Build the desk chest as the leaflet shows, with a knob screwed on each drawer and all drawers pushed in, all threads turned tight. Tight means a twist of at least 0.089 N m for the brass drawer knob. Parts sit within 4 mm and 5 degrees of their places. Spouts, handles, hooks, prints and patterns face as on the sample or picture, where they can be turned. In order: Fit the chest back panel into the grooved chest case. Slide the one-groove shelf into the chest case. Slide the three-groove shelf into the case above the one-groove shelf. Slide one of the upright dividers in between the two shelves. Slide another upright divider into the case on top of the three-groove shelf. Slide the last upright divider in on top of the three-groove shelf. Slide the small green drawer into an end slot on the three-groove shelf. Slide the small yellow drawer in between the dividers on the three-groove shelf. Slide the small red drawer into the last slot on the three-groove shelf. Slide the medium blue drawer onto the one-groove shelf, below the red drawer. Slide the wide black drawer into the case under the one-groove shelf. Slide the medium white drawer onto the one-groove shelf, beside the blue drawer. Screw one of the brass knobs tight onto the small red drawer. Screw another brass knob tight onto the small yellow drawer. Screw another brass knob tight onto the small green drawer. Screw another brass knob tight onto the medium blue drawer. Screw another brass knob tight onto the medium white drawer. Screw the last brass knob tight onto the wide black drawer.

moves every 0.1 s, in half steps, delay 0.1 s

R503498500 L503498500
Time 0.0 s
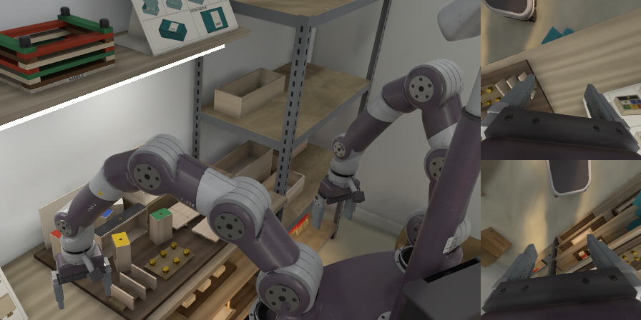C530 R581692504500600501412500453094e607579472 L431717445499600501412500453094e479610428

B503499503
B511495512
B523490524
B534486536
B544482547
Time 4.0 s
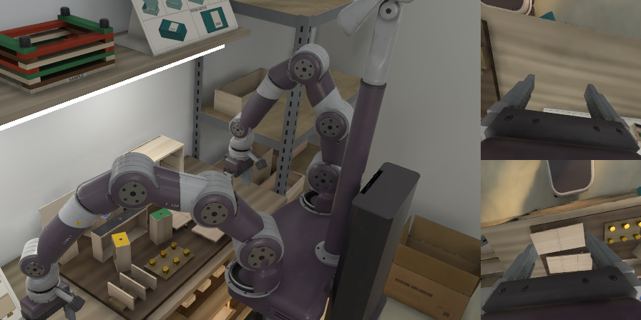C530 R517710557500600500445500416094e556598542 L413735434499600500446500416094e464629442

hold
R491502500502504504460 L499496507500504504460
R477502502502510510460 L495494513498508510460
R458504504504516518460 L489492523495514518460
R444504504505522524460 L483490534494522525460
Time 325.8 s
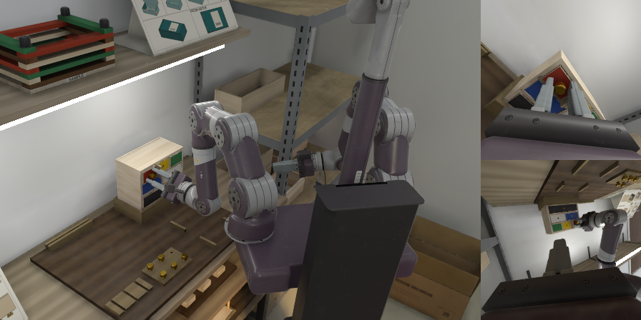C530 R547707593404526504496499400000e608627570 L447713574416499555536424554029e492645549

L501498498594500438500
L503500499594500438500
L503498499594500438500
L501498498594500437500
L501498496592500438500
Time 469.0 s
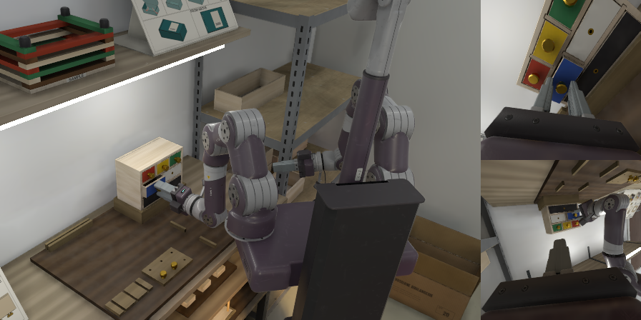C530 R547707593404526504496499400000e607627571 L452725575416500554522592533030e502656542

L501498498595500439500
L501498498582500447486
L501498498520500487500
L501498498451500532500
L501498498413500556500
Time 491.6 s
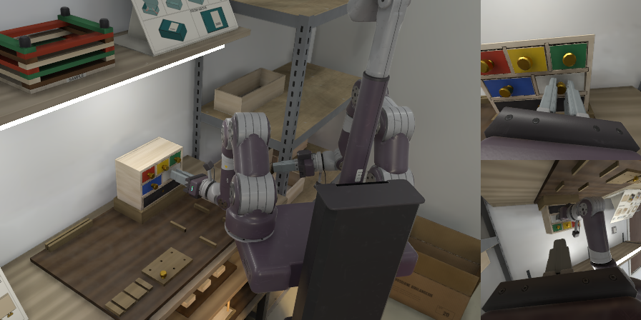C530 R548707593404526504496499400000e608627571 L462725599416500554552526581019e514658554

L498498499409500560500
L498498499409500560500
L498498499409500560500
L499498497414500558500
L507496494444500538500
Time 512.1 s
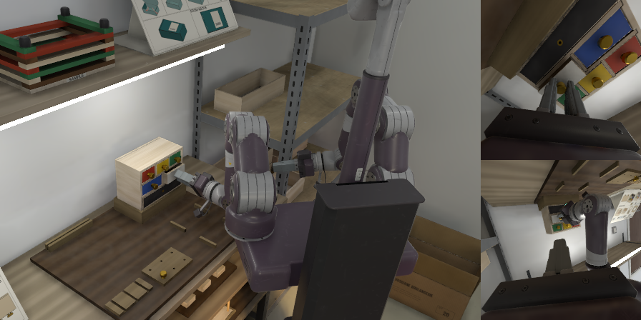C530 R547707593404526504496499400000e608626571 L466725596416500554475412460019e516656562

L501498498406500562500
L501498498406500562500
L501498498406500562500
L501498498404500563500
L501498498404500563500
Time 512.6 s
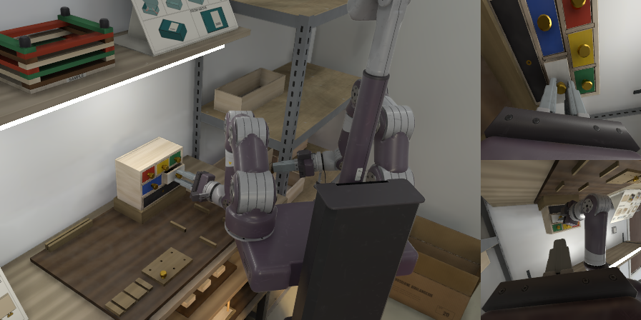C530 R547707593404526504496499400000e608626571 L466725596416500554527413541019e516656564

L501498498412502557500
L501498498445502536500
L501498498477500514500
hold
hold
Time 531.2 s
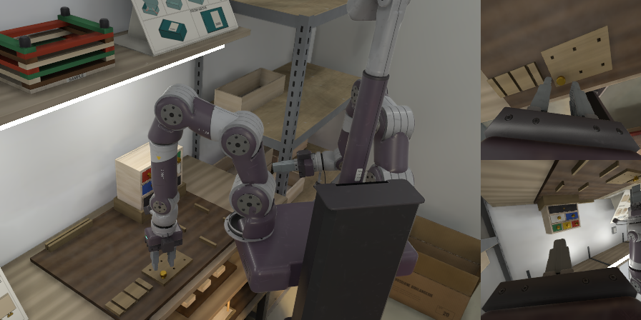C530 R547707592404526504496500400000e608627571 L467743503498600500589502545036e477616501

Le486498503
Le486498503
L503498499
Le484498502
L501500498500500500497
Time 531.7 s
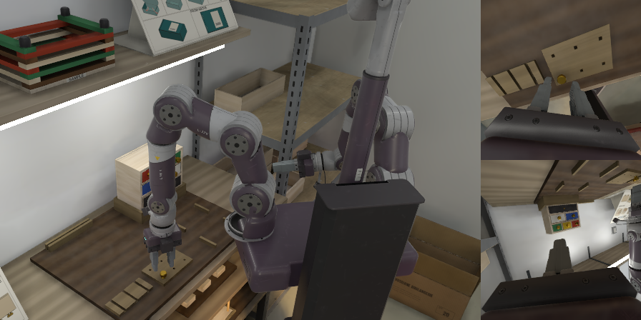C530 R547707593404526504496499400000e607627571 L467743502499600500589501546036e476616500

L503510499500502500500
L504522500500504500500
L502530501500506500500
L502534501
L503530499500502500500
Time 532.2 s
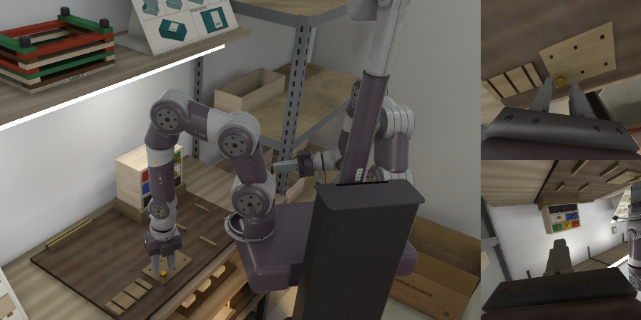C530 R547707593404526504496499400000e607627571 L467747502499600500590500543033e474620501

L503524499
L501512498
L501502498500500500500
L503498499
L503498499500500500467
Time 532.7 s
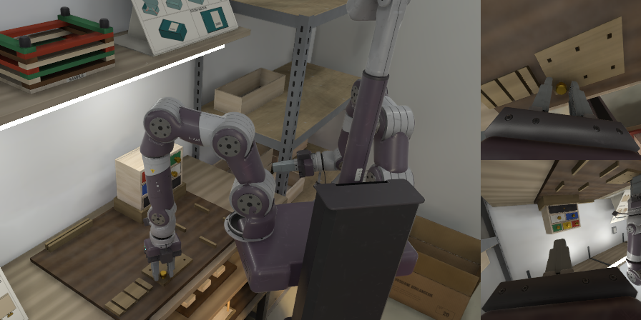C530 R547707593404526504496499400000e607627571 L467753502500600500591500542033e471625501

hold
hold
hold
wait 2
L503484499
L502468501
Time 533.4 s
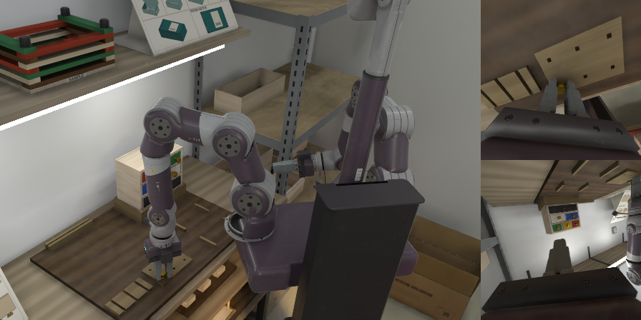C530 R547707593404526504496499400000e607627571 L467752502500600500591500542019e471625502

L501454513502502505500
L499452530504502512500
L493464560509502521500
L493482583512502529500
L492492594520502532500
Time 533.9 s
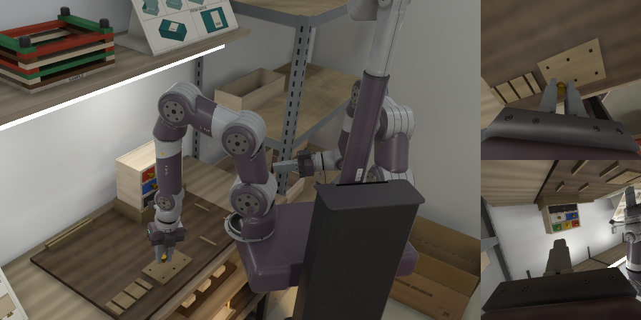C530 R547707592404526504496500400000e607627571 L466742511489599504591509541019e479616505

L493496592524502531500
L493498588527502530500
L495498582527500528500
L495498578522502530500
L494498573518502535500
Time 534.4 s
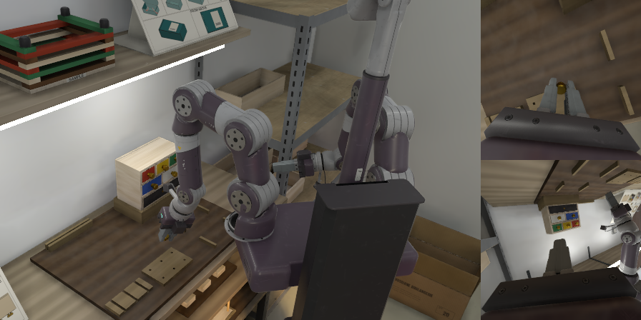C530 R547707593404526504496499400000e607627571 L464742534463590522586525544019e485619519

L495498567516502536500
L494498564518502535500
L495498561522500532500
L496496559524500531500
L497496557527498530500
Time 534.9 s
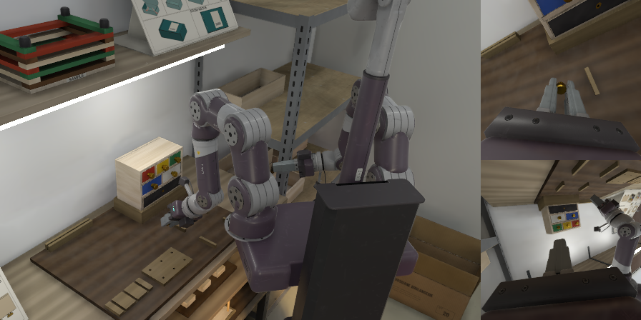C530 R547707593404526504496499400000e607626571 L462741552438571535576542549019e494630534

L499496556527498528500
L499496556527500528500e525566555
L499494556527502530500
L500496554524502531500
L503494553522502530500
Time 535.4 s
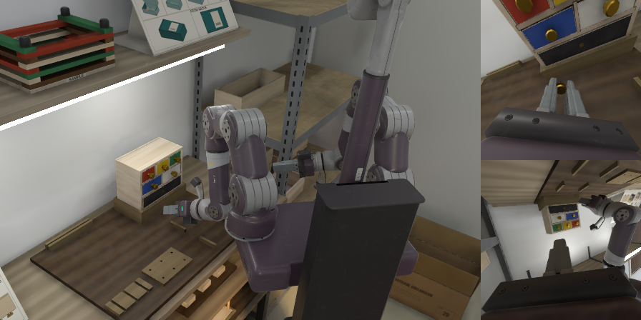C530 R547707593404526504496499400000e607626571 L462740566423542548564548560019e502646547

L503492553522502530500
L501492552524502531500
L501492550522500530500
L504494545521498528500
L504494534518500520500
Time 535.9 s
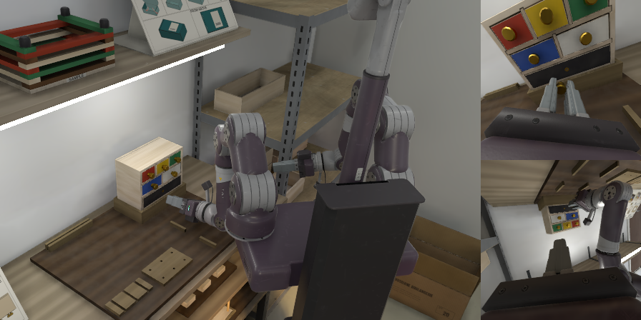C530 R547707593404526504496499400000e608626571 L462739580416510554551551569019e509662552

L503494520512500513500
L501496509
hold
hold
hold
L497498501505500498500
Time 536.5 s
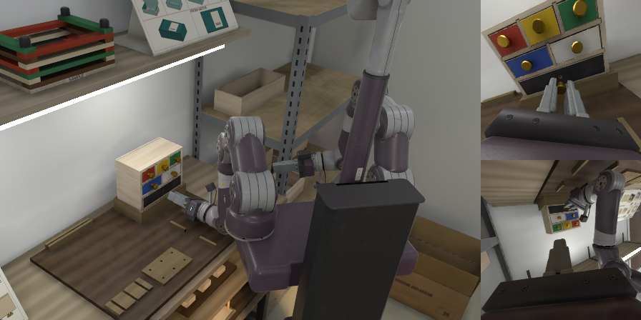C530 R547707593404526504496499400000e608626571 L462738584416499554546550573019e512670554

L492498503510500496500
L484496507517500490500
L478496511521502485500
L478496511521502485500
L482498508517500490500
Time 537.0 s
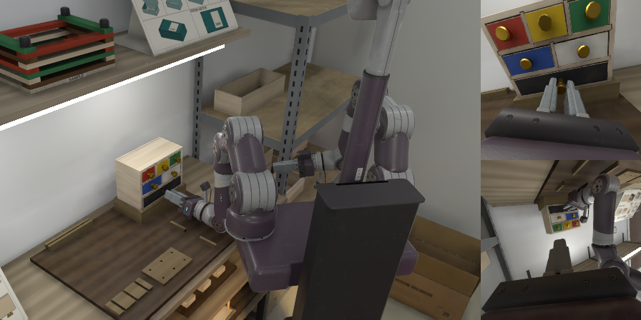C530 R547707593404526504496499400000e608626571 L459738586416499554550536578019e509669553

L487498506511500494500
L491498505507500494500
L494498504504500495500
L495498502503500497500
L496498500
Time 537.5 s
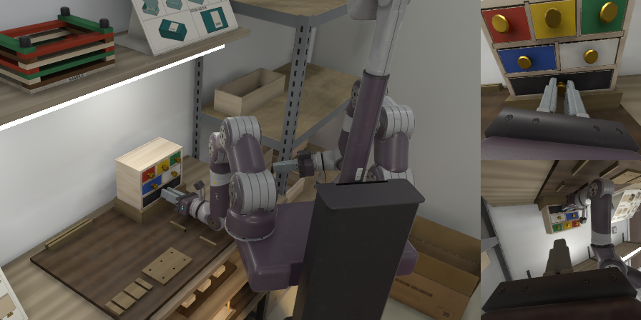C530 R547707593404526504496499400000e608626571 L456738588416500554552527581019e506669553

hold
L501498498502500501500
hold
hold
L501498498462500526500
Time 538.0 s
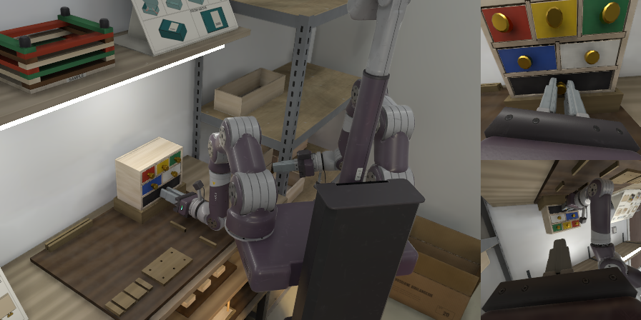C530 R547707593404526504496499400000e608626571 L455738588416499554552526581019e506669553

L499498497424500549500
L499498497406500562500
L499498497409500560500
L501498498422502550500
L501496496439502540500
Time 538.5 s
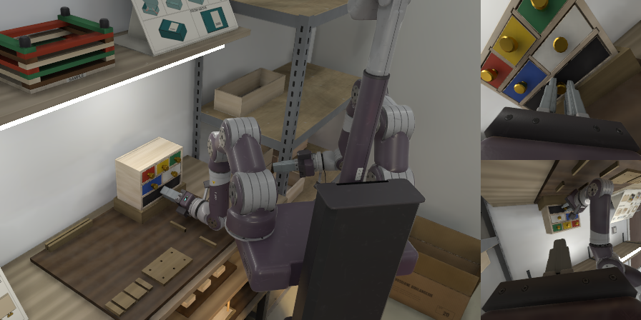C530 R548707593404526504496499400000e608626571 L455738588416499554526587541019e505669554

L501496496447500535500
L502498494450500534500
L504498495450500534500
L504498495450500534500
L504498495450500534500
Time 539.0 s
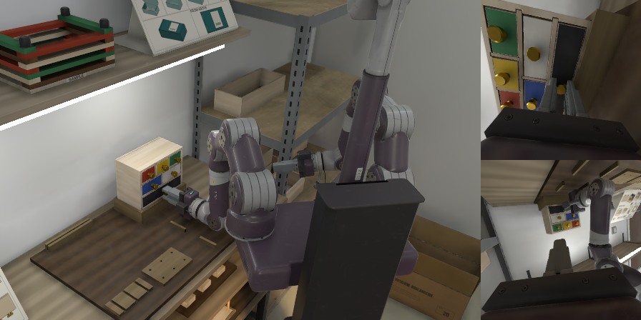C530 R547707593404526504496499400000e608626571 L456738588416500555496600495019e505669555

L504498495450500534500
L504498495450500534500
L504498495452500533500
L502498494470500520500
L501496496
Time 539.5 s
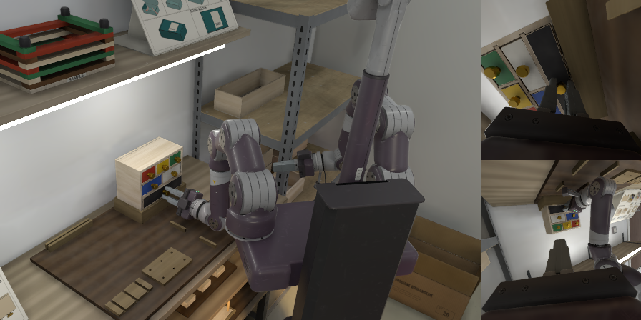C530 R547707593404526504496499400000e608626571 L457738587416500555469583453019e505669557

hold
hold
L501498498535498477511
L501498498572498454500
L501498498590500443500
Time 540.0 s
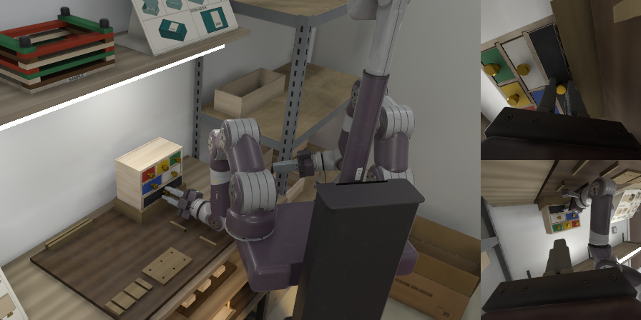C530 R547707593404526504496499400000e608626571 L457738587416500554478591466030e506669556

L501498498590500443500
L501498498588500441500
L501498498588500441500e500500500
L501498498588500443500
L501498498590498441500
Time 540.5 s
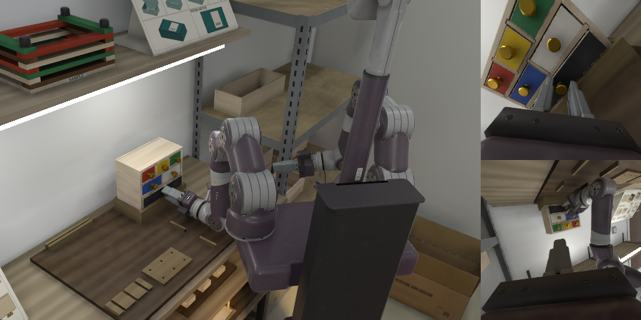C530 R547707593404526504496499400000e607626571 L457738587416500555528586543030e506669555

L501498498590498441500
L501498498577500449487
L501498498517500490500
L500498500452500533500
L501498498418500553500
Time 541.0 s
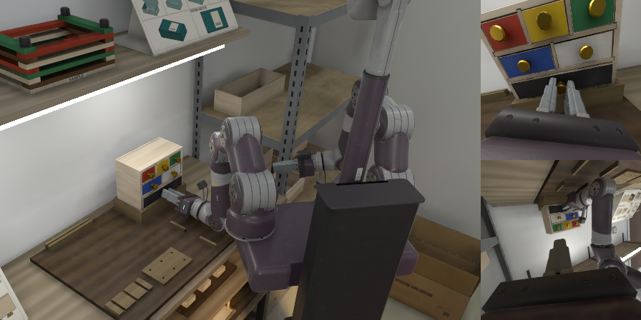C530 R547707593404526504496499400000e608626571 L457738587416500554548545575019e507669553

L501498498412500559500
L501498498410502559500
L501498498410502559500
L501498498412500557500
L501498498412500559500
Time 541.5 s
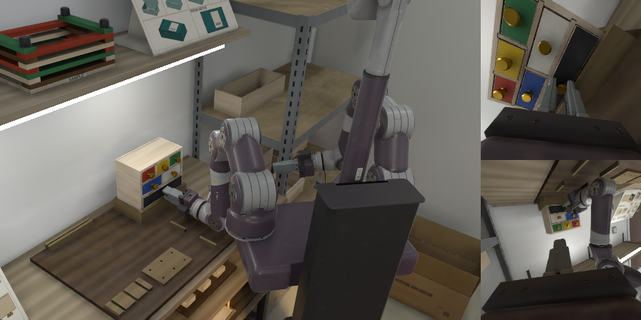C530 R547707593404526504496499400000e608626571 L457738587416500554508599513019e506669555

L501498498412500559500
L501498498416500555500
L501498496445500534500
hold
hold
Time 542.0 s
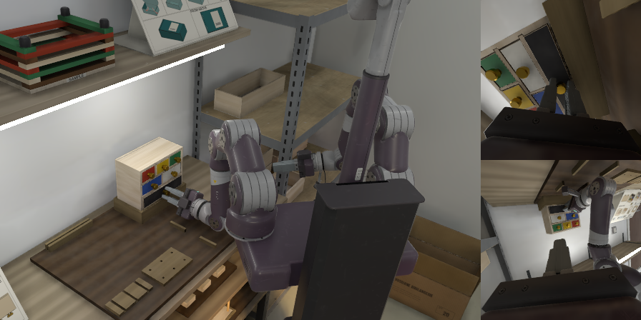C530 R547707593404526504496499400000e608626571 L457738587416500554468582452019e506669557

L499498497500500500500
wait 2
L501498498536500476511
L501498498572500454500
L501498498590498441500
L501498498588498441500
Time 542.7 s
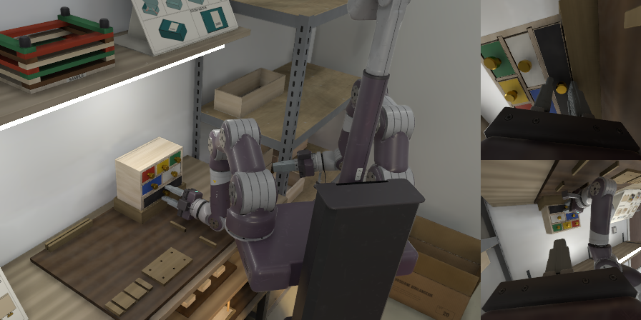C530 R547707593404526504496499400000e608626571 L457738587416499555482595474030e506669556

L501498498588500441500
L500498500590500443500
L501500498590500441500
L501498498590500441500
L501496498588500443500
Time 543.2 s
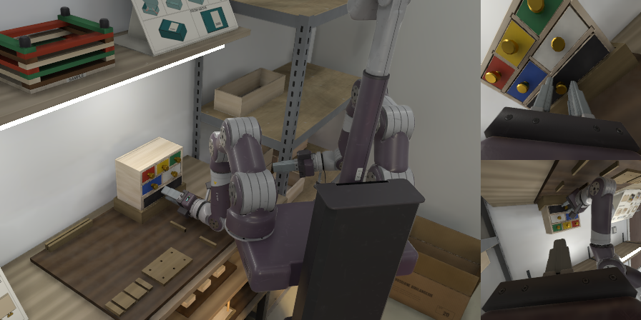C530 R547707593404526504496499400000e608626571 L457738587416500554532580550030e506669554

L501498498577500449486
L501498498518500488500
L501498498453500531500e497502514
L501498498418500555500
L501498498411500561500
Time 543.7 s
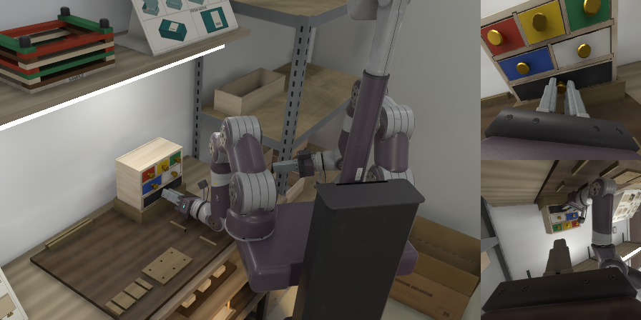C530 R547707593404526504496499400000e607626571 L457738587416500555547552571019e507669553

L501498498412500559500
L501498498410500559500
L501496498410500559500
L501498498412500559500
L501498498412500559500
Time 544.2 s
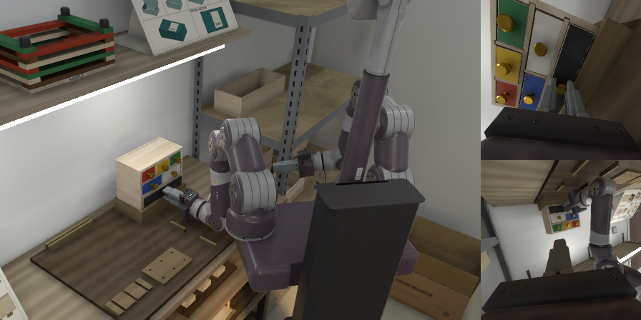C530 R547707593404526504496499400000e608626571 L457738587416500554503600505019e506669556

L501498498418500555500
L501498498447500535500
L501498498480500513500
hold
hold
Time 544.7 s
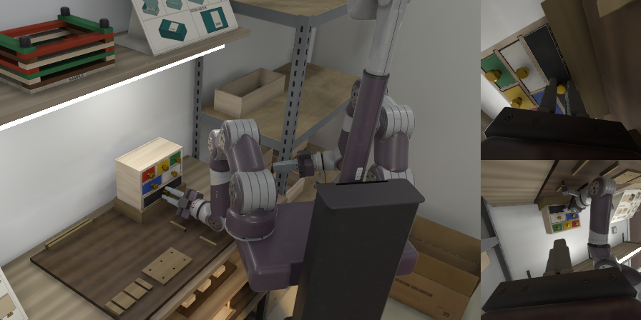C530 R547707593404526504496499400000e608626571 L457738587416499554468582452019e506669557

L501498498536500476511
L501498498571500453500
L501498498588500443500
L501498498590500443500
L501498498590500441500
